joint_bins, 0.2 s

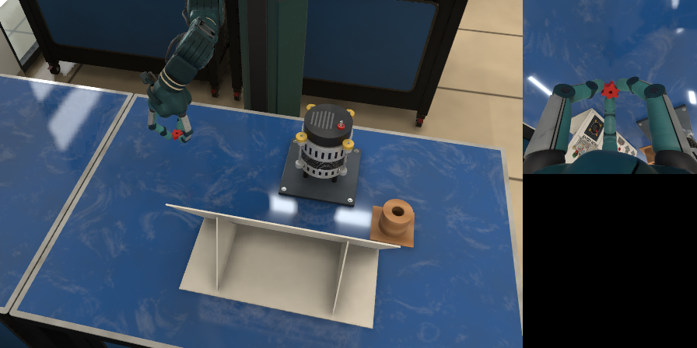R joints -58 18 94 -39 -98 -115, 359 309 128, 1 -1 -100, -95 30 -1, 23, tips 0 -19 152, 18 10 152, -17 10 152. Torso joints 774. Base. Camera 614 1116 981, -33 -53 -78, -84 54 -1

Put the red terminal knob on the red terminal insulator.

107 128 144 135 127 104 13 128 128 128 128 128 128 128 128 128 128 128 128 128
